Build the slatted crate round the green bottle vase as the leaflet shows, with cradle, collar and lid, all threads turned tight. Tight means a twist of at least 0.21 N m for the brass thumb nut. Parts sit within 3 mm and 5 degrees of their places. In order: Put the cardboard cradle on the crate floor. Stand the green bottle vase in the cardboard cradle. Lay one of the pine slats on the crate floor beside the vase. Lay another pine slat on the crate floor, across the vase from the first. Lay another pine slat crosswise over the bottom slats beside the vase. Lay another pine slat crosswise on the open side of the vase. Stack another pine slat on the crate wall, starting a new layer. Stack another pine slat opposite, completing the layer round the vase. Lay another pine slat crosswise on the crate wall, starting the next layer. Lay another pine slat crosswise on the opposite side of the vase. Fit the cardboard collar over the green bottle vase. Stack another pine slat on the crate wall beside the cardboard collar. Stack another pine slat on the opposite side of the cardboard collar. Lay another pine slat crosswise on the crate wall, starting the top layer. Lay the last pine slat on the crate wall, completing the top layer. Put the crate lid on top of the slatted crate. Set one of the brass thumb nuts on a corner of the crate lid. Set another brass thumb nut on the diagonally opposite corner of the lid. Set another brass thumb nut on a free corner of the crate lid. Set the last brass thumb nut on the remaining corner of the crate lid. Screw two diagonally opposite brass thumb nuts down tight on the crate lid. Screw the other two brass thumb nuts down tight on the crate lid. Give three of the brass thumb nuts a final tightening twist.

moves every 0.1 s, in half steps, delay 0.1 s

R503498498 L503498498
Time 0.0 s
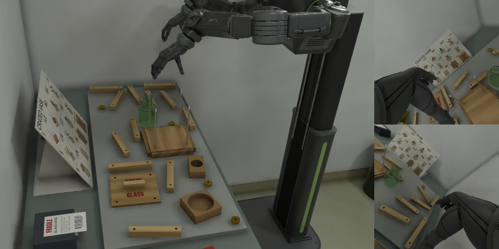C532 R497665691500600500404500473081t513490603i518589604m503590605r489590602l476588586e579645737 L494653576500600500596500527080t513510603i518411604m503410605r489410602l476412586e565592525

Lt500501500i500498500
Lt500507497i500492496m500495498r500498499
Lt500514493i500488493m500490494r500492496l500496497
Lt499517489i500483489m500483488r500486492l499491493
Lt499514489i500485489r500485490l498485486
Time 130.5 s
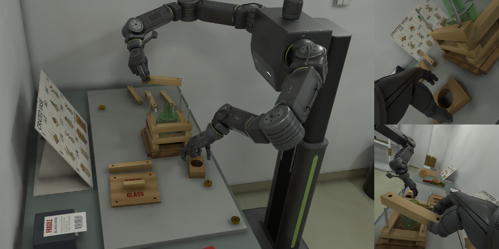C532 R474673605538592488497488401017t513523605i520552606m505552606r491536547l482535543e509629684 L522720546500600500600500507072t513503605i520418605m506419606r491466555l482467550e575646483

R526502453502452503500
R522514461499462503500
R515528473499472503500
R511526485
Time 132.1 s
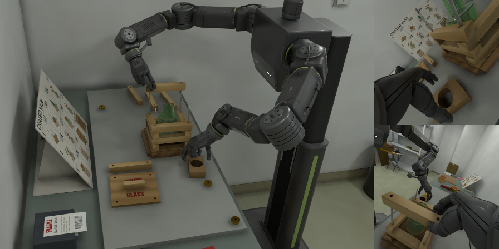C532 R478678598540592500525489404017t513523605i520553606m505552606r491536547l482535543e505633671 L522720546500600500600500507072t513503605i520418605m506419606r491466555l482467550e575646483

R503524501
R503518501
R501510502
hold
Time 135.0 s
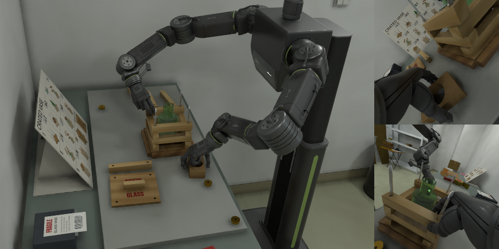C532 R478704598541591501525490404018t513522605i520553606m505553606r491536547l482535543e505645664 L522728546500600500600500507067t513501605i520421605m506421606r491466555l482467550e574651485

Rt500499500i500502500m500502500 Lt500496500i500505500m500505500
Rt500499500i500502500m500502500 Lt500496500i500505500m500505500
Rt500498500i500503500m500503500 Lt500496500i500505500m500505500
Rt500492499i500508499m500509499r500499503l500500501 Lt500496500i500505500m500505500
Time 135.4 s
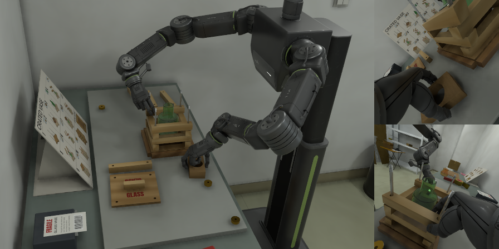C532 R478704598541591501525490404022t513520605i520555606m505555606r491536547l482535543e506645664 L522728546500600500600500507056t513496605i520427605m506427606r491466555l482467550e574651485

Rt500493499i500508499m500509499l500498505 Lt500496500i500505500m500505500
Rt500497500r500498506 Lt500499500i500501500m500501500
Rr500500503l500500502 Lt500493500i499502500m500502499
Rr500501503l501500501 Lt500487500i499504500m499504499r500500497l501500498
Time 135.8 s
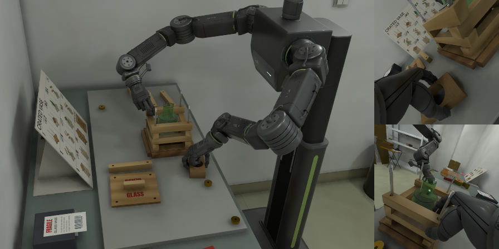C532 R478704598541591501525490404037t513514604i520563605m505564605r491534552l481533547e506645664 L522728546500600500600500507053t513496605i520430605m506429606r491466555l482467550e574651485

Rr500500502l501500501 Lt501485500i499506500m499506499
R497492499r500500502 Lt501487499
R488478496l500500501 Lt501487499i500508500m500508499r500500498l501500498
R471458496500502500500r500500501l500500502 L503488501r500500498
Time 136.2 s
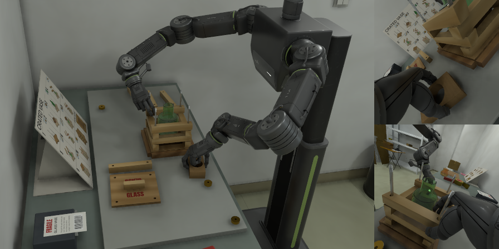C532 R478704598541591501525490404036t513515605i520564605m505564605r491535554l482533548e505644664 L522728546500600500600500507051t513493605i520429605m505429605r491466552l482467548e574651485

R454440497501504502500 L501468502i500508499r500500498l500500498e497480495
R449440518501514504500r500499501 L495438506e493466493
R460458547501526509500 L484408516500498500500t500486499i499507499r500500498l500500498e482454495
R474476579503538512500 L472386526e470446502
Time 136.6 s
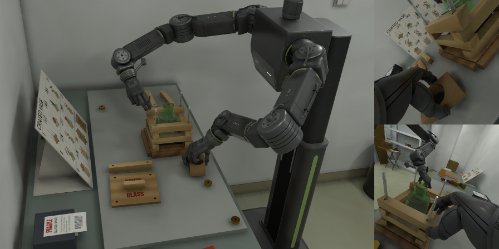C532 R471696598540592500522490403036t513515605i520564605m505564605r491534555l482533550e504640663 L522723546500600500600500507050t513494605i520431605m505430605r492466550l482467546e573647484

R485490598505546514500 L461374539500496500500e453442513
R489494604505548514500 L452370547500496500500m500506499r500499498l500499499
R494496604505550514500 L449370549500496500500e434426528
R499498600506548515500 L446370549500494500500e427402538
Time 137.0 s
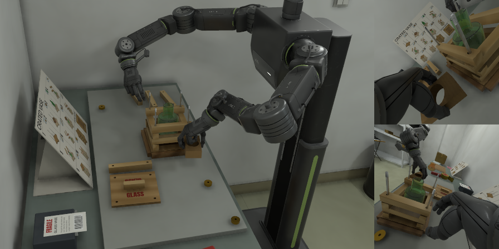C532 R467694612533594494499494400036t513515605i520564605m505564605r491534555l482533550e510637683 L516704552500600500600500509050t512494605i520430605m505430605r492466548l482466544e566638486

R503498597507548514500 L446368549
R510498595509548513500 L444374556500494500500r500499499l500499499e428356564
R516496594510548510500e564470590 L440386565499492498500e428346583
R523498591510548510500 L437410582499488498500e423348614
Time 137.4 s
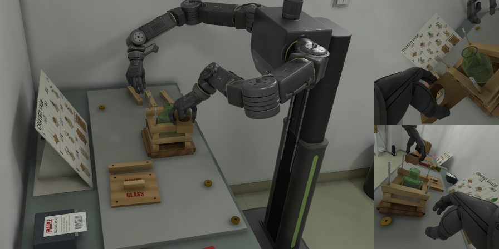C532 R467694627523597490473497404036t513515605i520564605m505564605r491534555l482533550e519633700 L506684560500600501599500512050t512494605i520430605m505430605r492465547l482465543e554618495

R529502589510548510500 L434442601500486500500e422382634
R534510586511548509500 L444476616498484501500e422414651
R540522584513548508500 L463504623499482503500e426458650
R547534579513548508500 L483526606499484503500e439492627
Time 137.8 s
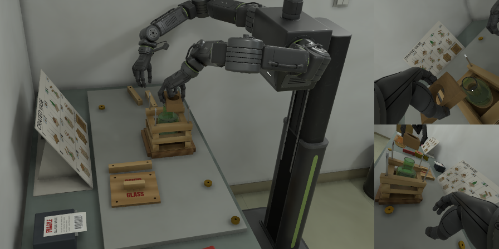C532 R471695641515598491449500414036t513515605i520564605m505564605r491534555l482533550e531629712 L496676575501600500598499520050t512494605i520430605m505430605r492465547l482465543e542602516

R555548576515548507500 L495546571501488502500e455520587
R561558572515548507500 L500546536
R566570568513546505500 L503534512
R569576565513546505500
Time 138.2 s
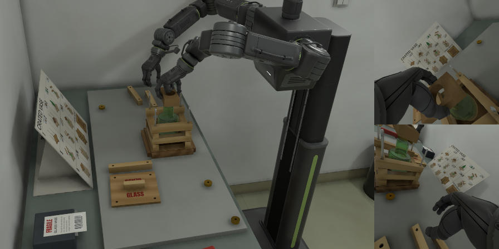C532 R478703654509599495428503430036t513515605i520564605m505564605r491534555l482533550e542630720 L495682587500600500597500526050t512494605i520430605m505430605r492465547l482465543e537605527

R568580567515546504500
R562574562514542503500
R551562553511534502500
R537542536508524502500
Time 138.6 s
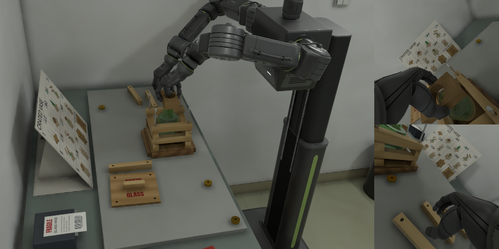C532 R488715665507600501414506450036t513515605i520564605m505564605r491534555l482533550e550632723 L495683587500600500597500526050t512494605i520430605m505430605r492465547l482465543e536605527

hold
hold
R506502501
hold
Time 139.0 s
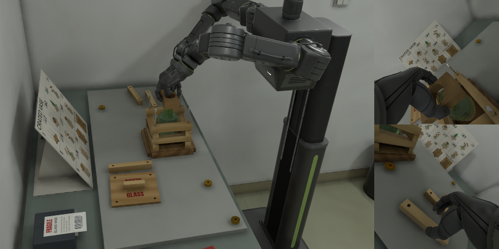C532 R491719668506600503410507457036t513515605i520564605m505564605r491534555l482533550e551632724 L495683587500600500597500526050t512494605i520430605m505430605r492465547l482465543e536605527

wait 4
R502498496 L502498496
hold
hold
hold
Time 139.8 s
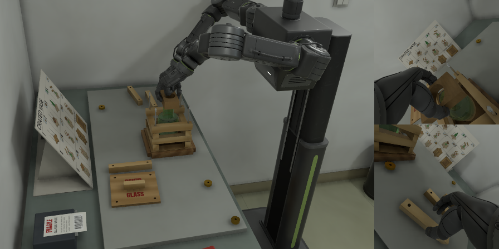C532 R491720668507600503410507457036t513515605i520564605m505564605r491534555l482533550e551632724 L495683587500600500597500526050t512494605i520430605m505430605r492465547l482465543e536605527

R502518496 L502510499
R502536496 L501520497499498498500
R501548497 L501528497
R502548499 L501534497
R502534499 L501544497
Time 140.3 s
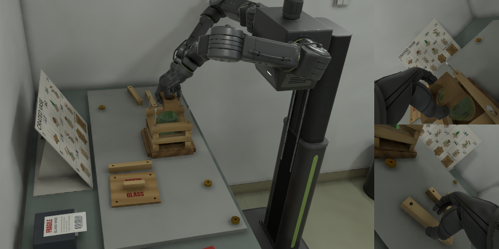C532 R491725668507600503410507457036t513515605i520564605m505564605r491534555l482533550e547634722 L494686587501600500596499527050t512494605i520430605m505430605r492465547l482465543e535608528

L503556498
L503556498e489536512
L504550499
L503532501
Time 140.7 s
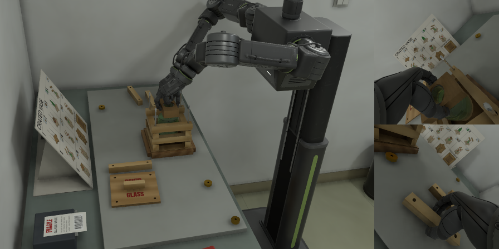C532 R491728668507600503410507457036t513515605i520564605m505564605r491534555l482533550e546635721 L494694586501600499596499527050t512494605i520430605m505430605r492465547l482465543e534613529

hold
hold
L503500498
hold
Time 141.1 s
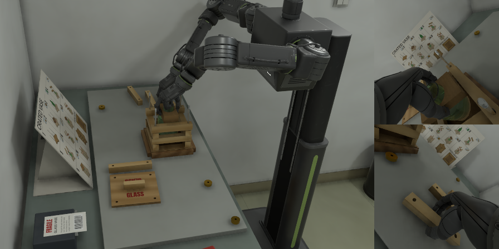C532 R491728668507600503410507457036t513515605i520564605m505564605r491534555l482533550e546635721 L494697587501600499596499527050t512494605i520430605m505430605r492465547l482465543e533615530

hold
Rt500505500i500496500m500495500 Lt500493500i500503500m500503500
Lt500499500i500500501m500501500
Rt500505500i500496500m500495500 Lt500501500i500499500m500499500
Rt500505500i500496500m500495500 Lt500501500i500499500m500498500
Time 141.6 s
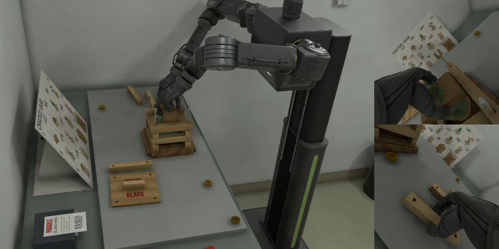C532 R491728668507600503410507457027t513520605i520560605m505559605r491534555l482533550e546635721 L494697587501600499596499527053t512495605i520429606m505429606r492465547l482465543e533615529

Rt500505500i500496500m500495500 Lt500502500i500498500m500498500
Rt500505500i500496500m500495500 Lt500502500i500497500m500497500
Rt500502500i500496500m500495500 Lt500506500i500493500m500493500r500500502l500501503
Rt500499499i500496500m500500499 Lt500504500m500494500r500501503
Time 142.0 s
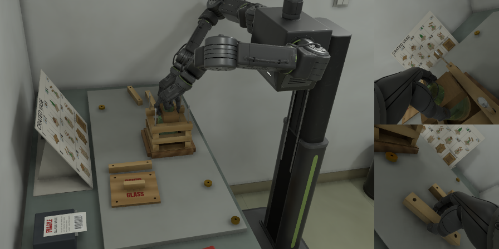C532 R491728668506600503410507457020t513523605i520556605m505555606r491534555l482533550e546635721 L494697587501600499596499527060t512498605i520425606m505425606r492465547l482465543e533615529

Rt500504499i499500500m500498499 Lt500502500r500501506l501502505
Rt501512497i499498499m500496498r500500499l501500499 Ll500500503
Rt501518495i499496498m500493497r500500497l501500498 Ll500500502
Rt501517495i499493498m500491497 Lr500500502l500500501
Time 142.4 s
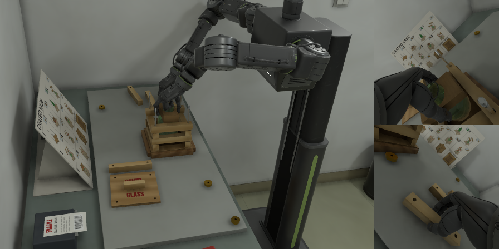C532 R491728668507600503410507457018t513525604i520555605m505555605r491534554l482533549e546635721 L494697587501600499596499527066t512500605i520421606m505421605r492466553l482466548e533615529

Rl501500498 L502488499r500500502
Rr500500498l501500498 L502472499r500500503l500500501
R503488498r500500498 L503442498
R503468498r500500498l500500498 L503410498l501500501e517442486
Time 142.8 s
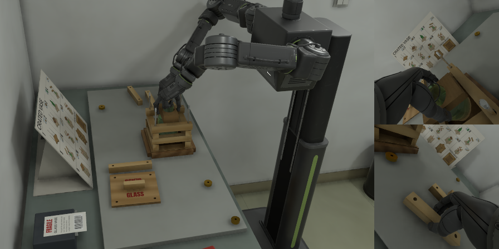C532 R491728668507600503410507457017t513525604i519555605m506554605r492534551l483533547e546635721 L494694587501600500596499527066t512500605i520421606m505421605r492466556l481467549e534613529

R501442484500502500500 L498402489500510500500l501501501e525436476
R498416465r500500498l500500498 L489416476497524499500
R495402440500504500500 L480444463497536499500r500500499
R492398418500504500500 L471470454494546499500
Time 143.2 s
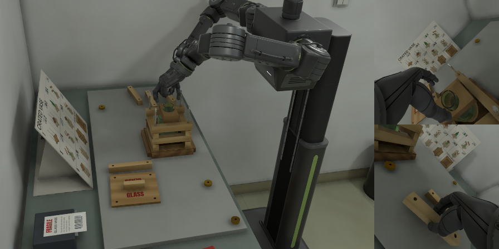C532 R491718664506600503410507458017t513525604i519555605m506554605r492534549l482533545e548632723 L493681584501600498598499518066t512500605i520421606m505421605r492466556l482467550e538604523

R489400403500506500500m499491496r500501498l500501499 L468488449494550499500
R488402394500506500500e438484470 L467496448494552502500
R489402391500506500500 L468498449494552502500
R489402391500506500500 L469498448495550503500
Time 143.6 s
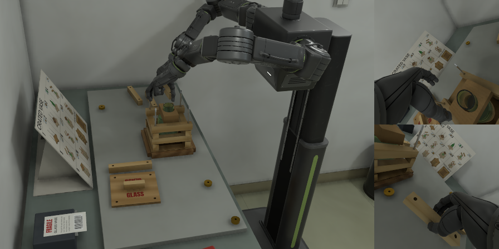C532 R488702649507600503408507461017t513525604i519555605m505554605r492535548l482534544e541630719 L487680576501600495600499491066t512500605i520421606m505421605r492466555l482467550e543604515

R491402392500506500500 L470498450494550502500e524498461
R490402390500506500500r500501499l500501499 L469498448495550503500e522498468
R490402390500506500500 L469498448495552503500
R489406389501508502500 L468500449495552503500
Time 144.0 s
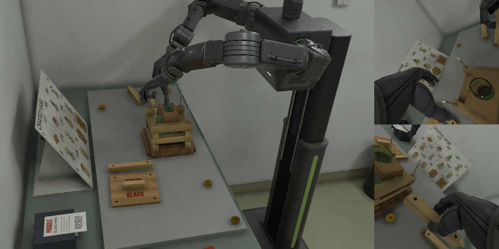C532 R486687632507600502407507464017t513525604i519555605m505554605r492535547l482535543e528626710 L482680569498600492593499464066t512500605i520421606m505421605r492466555l482467550e546603509

R487416383501508502500e413454402 L469510448496552505500
R487430375500508500500e415454391 L469522448496552505500
R486448366500508500500e419440371 L469540448496552505500
R487466361500508500500e428434360 L468556447496552505500
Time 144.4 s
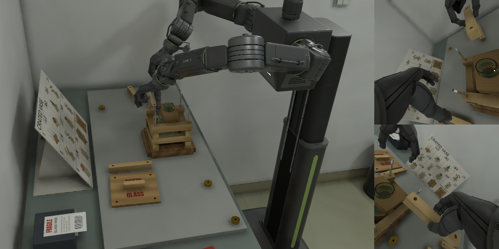C532 R484676613507600502405507468017t513525604i519555605m505554605r492536547l482535543e515619694 L477682561494599491580499440066t512500605i520421606m505421605r492466555l482467550e548606505

R486480359498508501500e440438352 L468574449497552507500
R484490360498508501500e454442347 L469592448496552508500
R486494374498506501500e467460360 L469604448496552508500
R489498396498506501500e478476387 L469610448496552508500
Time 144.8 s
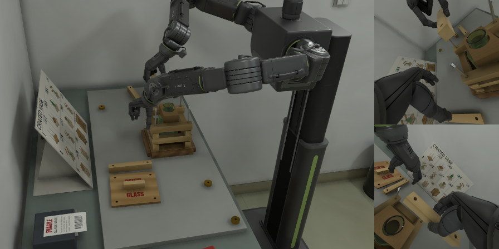C532 R481674592507600502404508472017t513525604i519555605m505554605r492536547l482535543e507610671 L471695553489599491560499420066t512500605i520421606m505421605r492466555l482467550e547623502

R493498427 L470612450497552507500
L472612452497550507500
R500498483 L475604457498546508500
Rt500515495i500494498r500501500 L481586465498538508500
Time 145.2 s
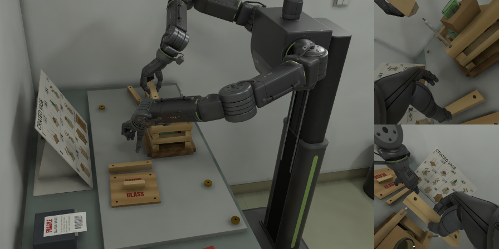C532 R480673582507600502404507474017t513525604i519555605m505554605r492536547l482535543e505608662 L466713545485599494537500407066t512500605i520421606m505421605r492466555l482467550e546643506

L489562476499528506500
hold
hold
hold
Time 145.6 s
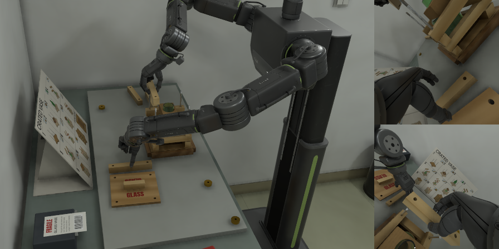C532 R480673582507600501404507474017t513525604i520555605m505554605r492536547l482535543e505608661 L464721542482598496525500403066t512500605i520421606m505421605r492466555l482467550e544651512

hold
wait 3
R502500503 L502498503
R502500506 L503496505
hold
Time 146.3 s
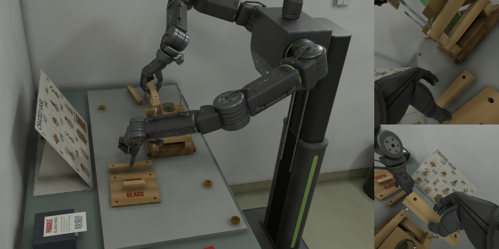C532 R480674582507600501404507474017t513525604i520555605m505554605r492536547l482535543e505608662 L464721542482598495525500403066t512500605i520421606m505421605r492466555l482467550e544651512

R502498503
hold
hold
R503512501502500506500 Lt500495500i500505500m500505500
R501526502502498511500 Lt500490500i500510500m500511500
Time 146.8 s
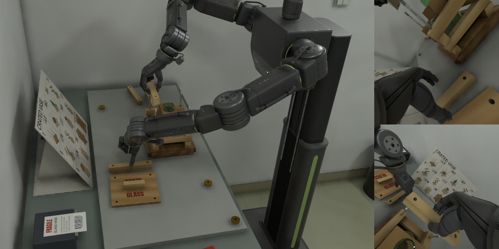C532 R480674583506600502404507474017t513525604i520555605m505554605r492536547l482535543e505608662 L464720542482598495525500403064t512499605i520422606m505422606r492466555l482467550e544651512

R502532503502498511500 Lt500489500i500511500m500512500
R504528502 Lt500490500i500510500m500510500
R503526501 Lt500497500i500505500
R503526501 Lt500497500i500503500
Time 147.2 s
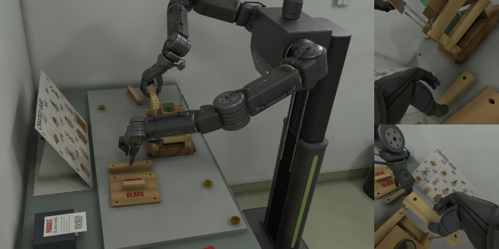C532 R480679583502600503404503473017t513525604i520555605m505554605r492536547l482535543e505611661 L464720542482598495525500403040t512488605i520435606m505435606r492466555l482467550e544651512

Lt500501500
Lt501496499i500504499m500503499
Lt500498500i500501500m500500499
R503500501 Lt500496500i500502500m500502500
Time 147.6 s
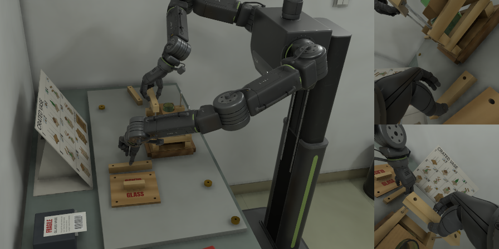C532 R480681583502600503404503473017t513525604i520555605m505554605r492536547l482535543e504612660 L464720542482598495525500403035t513485604i520438605m505438605r492466555l482467550e544651512

Lt500499500i500499500m500499500
Li500499500
R501502502 Lt500501500
R503514501
R503532501500498500500
